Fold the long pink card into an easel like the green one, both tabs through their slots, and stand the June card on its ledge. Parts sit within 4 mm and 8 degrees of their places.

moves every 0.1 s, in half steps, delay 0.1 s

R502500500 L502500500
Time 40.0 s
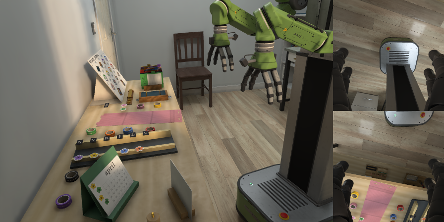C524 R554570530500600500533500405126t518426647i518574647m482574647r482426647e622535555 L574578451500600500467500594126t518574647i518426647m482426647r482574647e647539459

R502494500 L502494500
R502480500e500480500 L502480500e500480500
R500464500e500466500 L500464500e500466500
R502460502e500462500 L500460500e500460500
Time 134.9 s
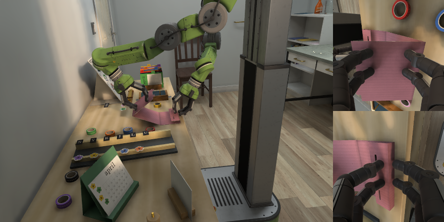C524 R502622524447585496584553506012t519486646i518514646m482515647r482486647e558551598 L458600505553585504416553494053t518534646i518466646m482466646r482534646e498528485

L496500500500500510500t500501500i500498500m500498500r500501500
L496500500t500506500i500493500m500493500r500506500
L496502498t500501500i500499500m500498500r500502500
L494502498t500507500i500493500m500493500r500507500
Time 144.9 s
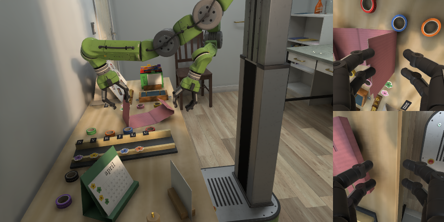C524 R507615525462593498592538507050t519467646i518532646m482532646r482468646e561549596 L434595498525596510409526468046t518531647i518469647m482469647r482531647e495533481

R502480500502500480500 L468480490492500520500t500513500i500486500m500486500r500513500
R500484500502500482500 L480474494494500518500t500517500i500483500m500483500r500517500
R500486500502500486500 L494468498494500516500t500518500i500481500m500481500r500519500
R502488500502500490500 L508462504496500512500t500518500i500481500m500481500r500519500
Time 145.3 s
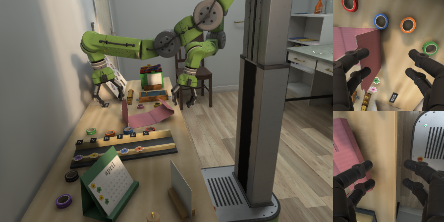C524 R507611525475597499597525507050t519467646i518533646m482533646r482467646e563549592 L428590497511599504407512466075t518546647i518455647m482455647r482545647e497534481

R502490498500500492500 L522460510496500510500t500513499r500514499
R502494500500500494500 L534464516498500508500i500492499m500492499
R500496500500500496500 L546472517498500506500
R500496500 L560480521498500504500t500501500r500502500
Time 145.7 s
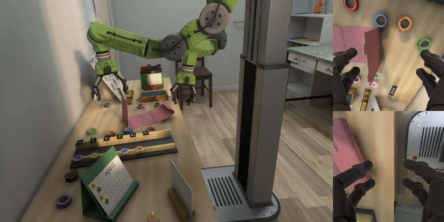C524 R508610525480598499598520507050t519467646i518533646m482533646r482467646e563549590 L431584498504600502406505466106t518561646i518440647m482440647r482560647e503537482

R500496498500500498500 L572486527498500504500
R500496500502500498500 L578492531498500504500
R500498500502500498500 L580496533
L576504529
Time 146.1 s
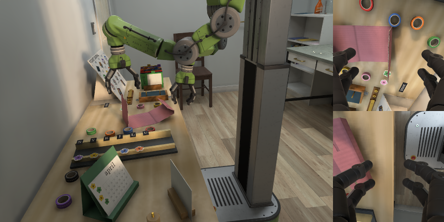C524 R507609525482598499598518507050t519467646i518533646m482533646r482467646e563549589 L444580503500600501406500466108t518562646i518438646m482438646r482562646e515543483

R500498498 L568514527
L556522521
L544524518
L526518510
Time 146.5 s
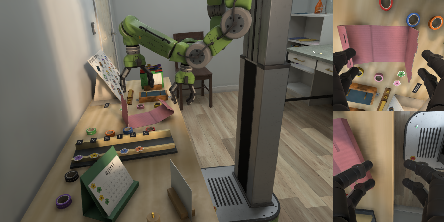C524 R507609525483598499598517507050t519467646i518533646m482533646r482467646e562549588 L459583509500600501406500466108t518562646i518438646m482438646r482562646e528548483

L510506504
hold
hold
hold
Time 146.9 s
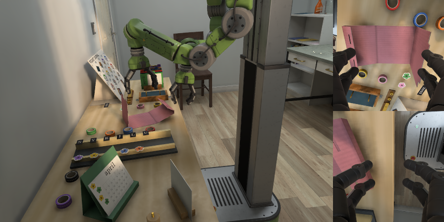C524 R507609525483598499598517507050t519467646i518533646m482533646r482467646e562549588 L461585510500600501406500466108t518562646i518438646m482438646r482562646e528548483

hold
L502500500
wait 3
L502520500498500500500
R502500500498500500500 L504546500
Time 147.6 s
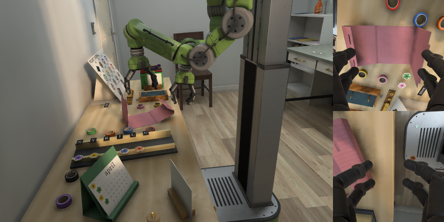C524 R507609525483598499598517507050t519467646i518533646m482533646r482467646e562549588 L461585510500600501406501466108t518562646i518438646m482438646r482562646e528549483

L506576500e520524494
L506594498500500502500
L506596498
L504586498
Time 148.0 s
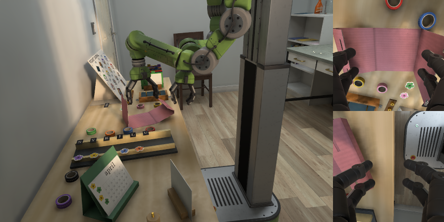C524 R507609525483598498598517507050t519467646i518533646m482533646r482467646e563549589 L462602510501600499406500466108t518562646i518438646m482438646r482562646e532554482

L502576496
L498564496
L496552496
L496544496
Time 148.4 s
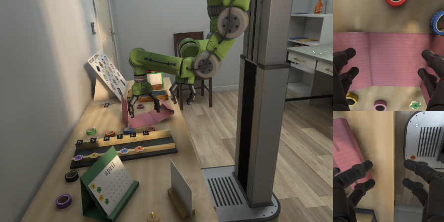C524 R507609525483598498598517507050t519467646i518533646m482533646r482467646e563549589 L462615510501600499406500466108t518562646i518438646m482438646r482562646e533555481

L496536496
L498528498
L498518498
L500512498
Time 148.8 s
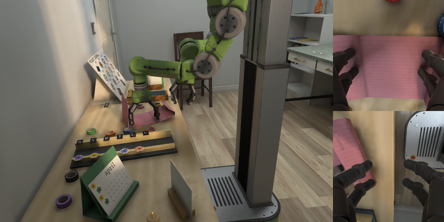C524 R507609525483598498598517507050t519467646i518533646m482533646r482467646e563549589 L460624509500600500406500466108t518562646i518438646m482438646r482562646e532556481

L502508498500502500500
L504508498500504500500i500501501m500501501
R498500500 L506508498500508500500
R496500498 L508508498498510500500
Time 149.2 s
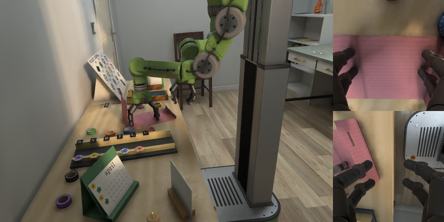C524 R507609525483598498598517507050t519467646i518533646m482533646r482467646e563549589 L460624509500600500405500468110t518562646i518437646m482437646r482563646e532556481

R494502498 L512508496498512500500i500502501m500502501r500499501
R492502498500500502500 L514508496498516500500
R490502498 L518508494498518500500i500503501r500498501
R490504498500500502500 L518508494498518502500r500496501
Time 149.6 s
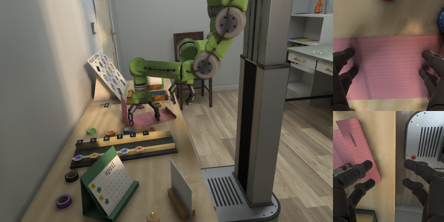C524 R506609525482598498598518507050t519467646i518533646m482533646r482467646e563549588 L461624509500600500403500474110t518562646i518437646m482437647r482565646e532556481

R490506498500500502500 L518508494498516502500
R490506500500500504500 L518508494498516500500r500496500
R488504498 L518508492498516500500r500496500
R490504498 L516508492500514502500
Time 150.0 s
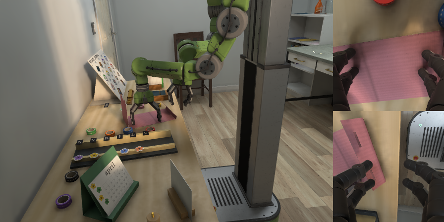C524 R503611525480598498598520507050t519467646i518533646m482533646r482467646e562550587 L463624509500600500401500487108t518562646i518438647m482438647r482563646e535557480

R494504498500500502500 L512508494500510502500
R496504498 L510510494
R498504500 L508512496r500498501
R500506500 L508514496
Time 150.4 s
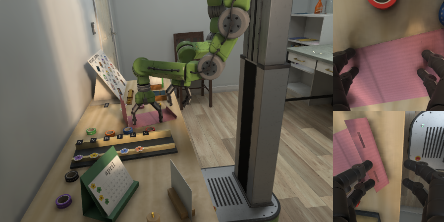C524 R501612524479598498598521507050t519467646i518533646m482533646r482467646e562550586 L465624508500600500400500492108t518562646i518438647m482438647r482561646e536557479

L508516496i500502500
L508518496
Lm500501500r500499501
L508518496498502500500
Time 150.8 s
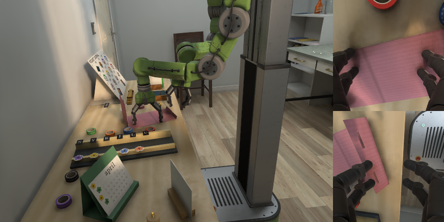C524 R502612525479598498598521507050t519467646i518533646m482533646r482467646e562550586 L465624508500600501400500492108t518562646i518438646m482438647r482561647e536557479

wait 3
Li500501501
hold
R498500498
hold
Lr500499500
R498500500
hold
L508512498t500505500i500496502m500495501r500506501
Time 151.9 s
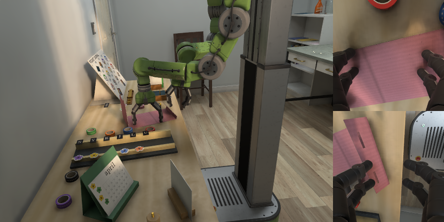C524 R501612525479598498598521507050t519467646i518533646m482533646r482467646e562551586 L465624508500600501400500492108t518562646i518438646m482438646r482561646e536557479

L512502498t500511500i500489501m500488500r500513500
L512496500t500511500i500485500m500485499r500516499
L508490500500498502500i500486498m500492499
L500488500500492502500i500495499m500498500
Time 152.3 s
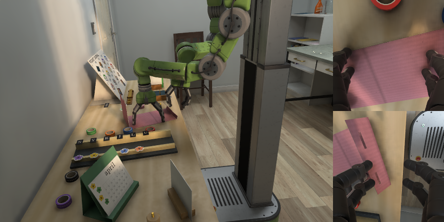C524 R501612525480598498598520507050t519467646i518533646m482533646r482467646e562551586 L466624508500600500400500493126t518573646i518426647m482425646r482575646e537557479

L496494502500484502500i500502500m500502501r500498501
L490498504500476500500
L488498504500472500500r500497501
L488498502500472500500
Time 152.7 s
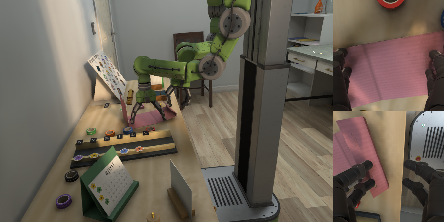C524 R501612525480598498598521507050t519467646i518533646m482533646r482467646e562551586 L465622508500600500402500480126t518574646i518426647m482426647r482576646e536557480

L492498502500478500500r500499500
L496502502500486500500
L500506500
L502510500
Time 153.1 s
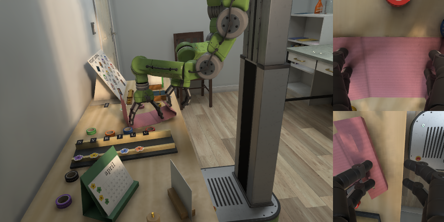C524 R501612525480598498598520507050t519467646i518533646m482533646r482467646e562551586 L463622509500600500406500467126t518574646i518426647m482426647r482574647e534556480

L502512500
L500510500
hold
L504504498500504500500
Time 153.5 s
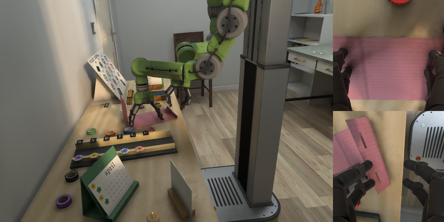C524 R501612525480598498598521507050t519467646i518533646m482533646r482467646e562550586 L463624509500600500406500466126t518574646i518425646m482425647r482574646e534556480

L504504498500506500500i500501500m500501500
L504504498500508500500
L506504498500510500500i500502500
L508504496500514500500i500502501
